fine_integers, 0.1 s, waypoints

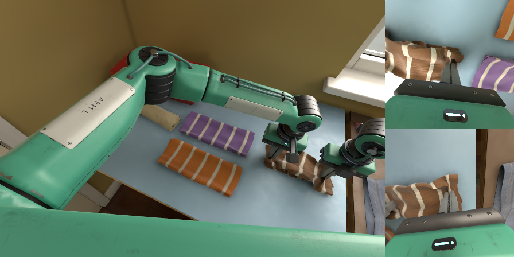R 383 -395 15, 1 0 -100, -36 -93 0, 2. L 442 -243 15, 0 1 -100, 36 93 1, 2. Base. Head 4 54. Camera 126 3 574, 58 4 -81, 7 -100 0
38333,-39525,1525,30875,-5774,115,210,44234,-24327,1525,-5782,-30872,-86,232,0,0,0,713,9424

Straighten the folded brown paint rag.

38228,-39733,1214,30924,-5701,19,1210,44306,-24163,1222,-5802,-30875,-115,1232,-2,5,4,746,9420
